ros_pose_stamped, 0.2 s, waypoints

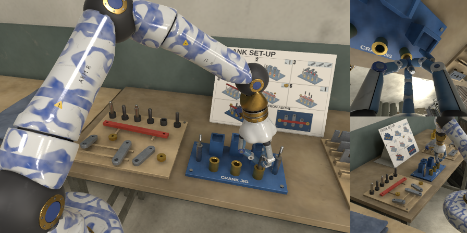R 439 -382 68, 5 -26 -96, 0 -97 26, 11, tips 0 -12 144, 12 8 145, -13 7 145. Base. Camera -106 -269 537, 81 20 -54, 24 -97 0
pose: {position: {x: 0.4394, y: -0.3819, z: 0.0680}, orientation: {x: 0.991, y: 0.001, z: 0.025, w: 0.132}}
gripper: {position: 0.0111}
thumb: {thumb_x: 0.0000, thumb_y: -0.0116, thumb_z: 0.1443}
index: {index_x: 0.0124, index_y: 0.0077, index_z: 0.1451}
middle: {middle_x: -0.0128, middle_y: 0.0066, middle_z: 0.1449}
base: {forward: 0.0000, left: 0.0000, turn_left: 0.000}

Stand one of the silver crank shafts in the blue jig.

pose: {position: {x: 0.4392, y: -0.3819, z: 0.0686}, orientation: {x: 0.991, y: 0.001, z: 0.025, w: 0.132}}
gripper: {position: 0.0000}
thumb: {thumb_x: 0.0010, thumb_y: -0.0102, thumb_z: 0.1444}
index: {index_x: -0.0063, index_y: 0.0050, index_z: 0.1353}
middle: {middle_x: 0.0052, middle_y: 0.0040, middle_z: 0.1354}
base: {forward: 0.0000, left: 0.0002, turn_left: 0.000}
